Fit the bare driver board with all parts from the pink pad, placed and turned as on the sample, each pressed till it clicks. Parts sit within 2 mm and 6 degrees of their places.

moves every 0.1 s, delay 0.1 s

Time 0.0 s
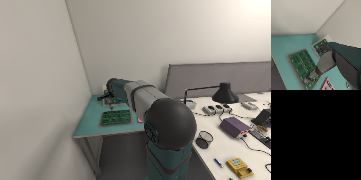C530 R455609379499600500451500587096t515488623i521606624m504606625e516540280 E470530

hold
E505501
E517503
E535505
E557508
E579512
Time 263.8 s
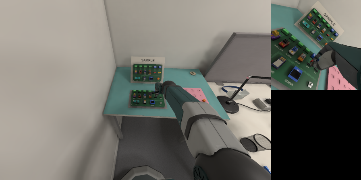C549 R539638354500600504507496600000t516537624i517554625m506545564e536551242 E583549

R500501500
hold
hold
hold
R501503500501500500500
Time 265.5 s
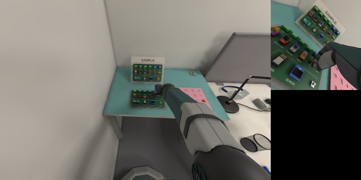C549 R539641354500600505507495600000t516536625i517555626m506545564e536552243 E583549

hold
Rt500498500i500504500m500500502
Rm500497504
Ri500502500m500498505
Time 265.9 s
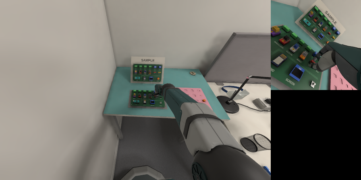C549 R539641354500600505507495600005t516532625i516560626m506545565e536552243 E583549

Rt499500500m500500503
R500499500m500500502
R500493500m500500502
R500488498m500500502
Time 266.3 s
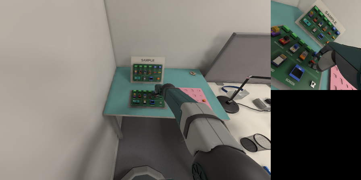C549 R539641354500600505507495600005t515532625i516561626m506543570e536552243 E583549

R499489493498500500500m500500502
R498494488495499500500m500500502
R499499491m500500502
Rm500501502
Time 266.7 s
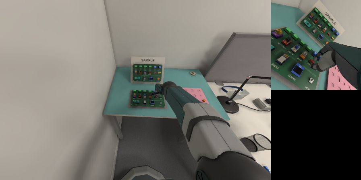C549 R539637351500600501506499600005t515532625i516561626m506543572e536550240 E583549

hold
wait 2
R500503499
R500506499
R500512498
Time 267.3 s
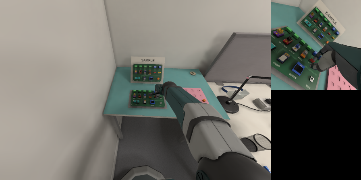C549 R539638350500600500506500600006t515532625i516561626m506544574e536550240 E583549

R500516497
R500519496i499501500
R501520497
R501520496
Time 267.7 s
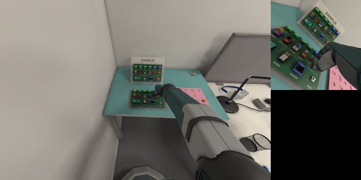C549 R539640351500600503506497600005t515532625i516560625m506544574e536550241 E583549

R501518496496500500500
R501508497i499502502
R501497499i499502502
R501488500
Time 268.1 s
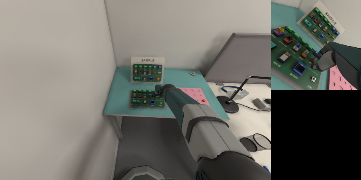C549 R539639351500600503506497600006t515532625i515561625m506544574e536550241 E583549

R501482501
R501486500i500499500
R501494500i500499499
hold
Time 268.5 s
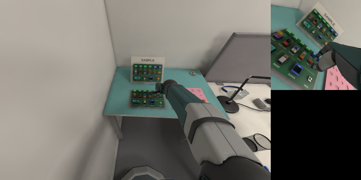C549 R539634350500600501506499600006t515532625i515562626m506544574e536549239 E583549

hold
B501500500
B509500499
B523500497
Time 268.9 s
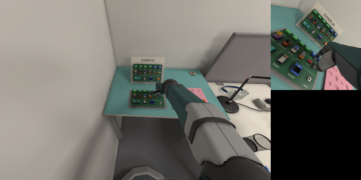C549 R539634350500600500506500600006t515532625i515561625m506544574e536549239 E583549

B539500495
B550500494
B554500494
B552500493
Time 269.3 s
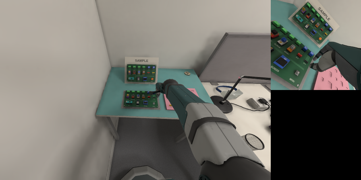C549 R539634350500600500506500600006t515532625i515561625m506544574e536549239 E583549

B544500494
B530500496
B514500498
hold
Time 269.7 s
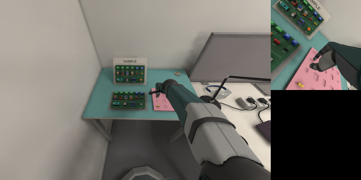C549 R539634350500600500506500600006t515532625i515561625m506544574e535549239 E583549

hold
hold
hold
R499500481501499499500t500499500i500501500
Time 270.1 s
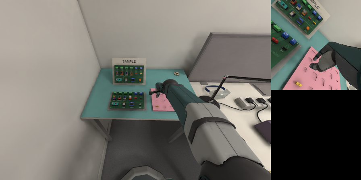C549 R539634350500600500506500600006t515532625i515561625m506544574e536549239 E583549

R499501464
R499505458502498499500
R500512465501498498500
R500514480
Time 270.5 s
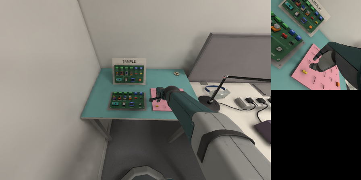C549 R539635339501600502505498600007t515531625i516562625m506544574e535543230 E583549

R500511492
R500508499
hold
hold
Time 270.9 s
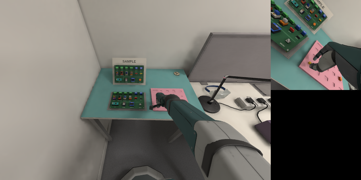C549 R539640333502600502503497600007t515531625i516562625m506544574e535542228 E583549

R500500500
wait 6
R501500500
hold
hold
hold
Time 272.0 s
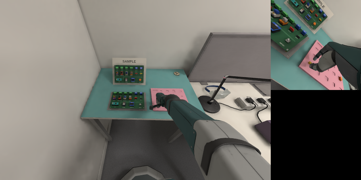C549 R539640334503600502503498600007t515531625i516562625m506544574e535542228 E583549

R500506500
R501512500
R501511500
R500506500
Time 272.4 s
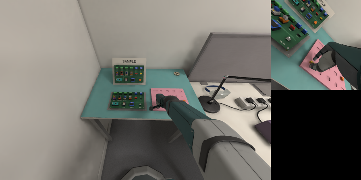C549 R539643334503600502503498600007t515531625i516562625m506544574e536543229 E583549

R500502500
hold
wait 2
Rt500506500i500495500
hold
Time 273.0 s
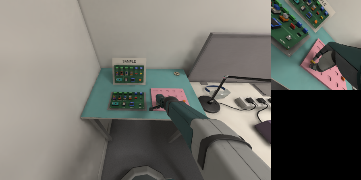C549 R539644334503600502503498600007t515531625i516562625m506544574e536543230 E583549

Rt500506500i500495500
Rt500506500i500495500
Rt500506500i501495500
Rt500502499i500498499
